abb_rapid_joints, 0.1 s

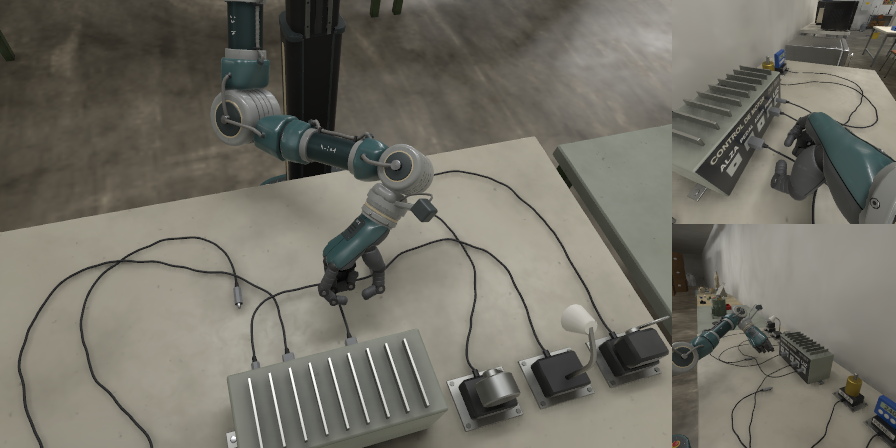R joints 31 16 -38 91 -21 -104 130, 616 -177 77, 58 -6 -81, -7 -100 2, 12, tips 17 28 107, 17 66 108, 7 43 74, -10 40 65, -21 39 58. Torso joints 778. Base. Camera 896 -362 807, -49 24 -84, 35 93 6
MoveAbsJ [31.1,15.6,-37.9,90.9,-21.3,-104.1,129.7], vmax, fine, tool0;
g_MoveTo 12.0;
Set_thumb [17.4,27.7,106.7];
Set_index [17.3,66.2,108.1];
Set_middle [6.6,43.2,74.0];
Set_ring [-10.0,40.3,65.3];
Set_little [-21.4,39.1,58.2];
Set_torso [777.6];
Set_base [0.0,0.0,0.0];

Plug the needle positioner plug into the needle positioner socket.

MoveAbsJ [28.4,13.2,-39.4,95.8,-22.2,-111.8,129.2], vmax, fine, tool0;
Set_thumb [17.3,27.7,106.7];
Set_index [16.8,66.1,108.0];
Set_middle [6.6,42.8,73.9];
Set_ring [-10.0,40.5,66.6];
Set_little [-21.4,39.1,59.8];
Set_base [0.1,-0.2,0.0];
